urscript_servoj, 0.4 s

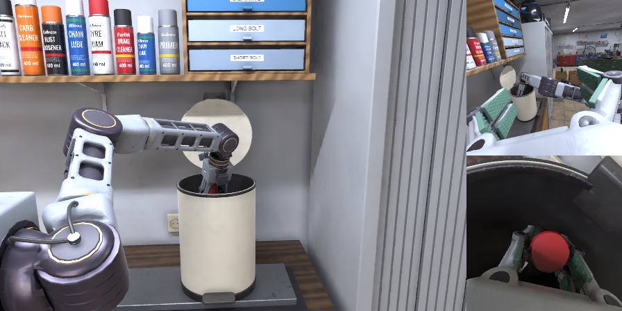R joints 115 -18 116 75 85 75 102, 725 -424 311, 35 16 -92, 40 -92 -1, 43. L joints 69 33 0 127 -73 78 27, 330 102 731, 18 -98 -8, -95 -19 23, 112. Torso joints 505. Camera -425 -439 709, 98 -5 -22, -5 -100 -1
servoj([2.0064, -0.3071, 2.0264, 1.3133, 1.4838, 1.3011, 1.7756]) # right
rq_move(157) # right
servoj([1.1996, 0.5713, -0.0047, 2.2248, -1.2658, 1.3540, 0.4778]) # left
rq_move(0) # left
set_torso([0.505])

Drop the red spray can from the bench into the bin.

servoj([1.9417, -0.3008, 2.0478, 1.3001, 1.5137, 1.2519, 1.7684]) # right
rq_move(104) # right
servoj([1.1988, 0.5710, -0.0045, 2.2252, -1.2658, 1.3537, 0.4774]) # left
